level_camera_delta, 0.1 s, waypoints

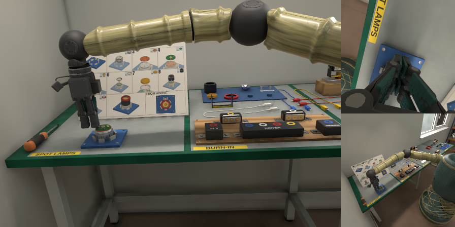R -271 301 767, 0 100 0, -1 0 100, 1. Base. Camera 367, -3 35 93, 100 7 0

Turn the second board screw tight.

R502501509500553500507 B500500500
